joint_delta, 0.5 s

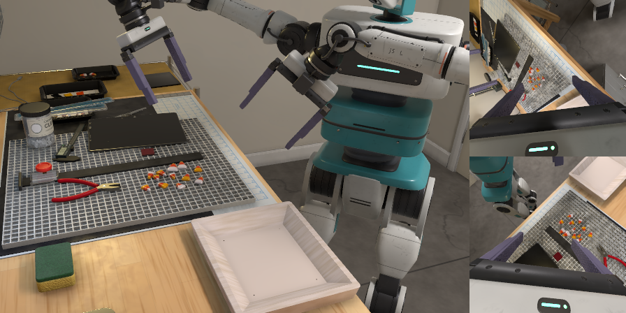R joints 6 108 -1 83 -46 104 -82, 335 -474 196, -6 45 -89, 98 -14 -14, 128. L joints 102 5 -84 99 94 -61 101, 368 -194 171, 9 -56 -82, -3 82 -57, 128. Torso joints 364. Camera 1339 159 638, -80 -36 -47, -42 91 2

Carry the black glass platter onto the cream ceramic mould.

R720550105440658382754500 L414463458551278682625500
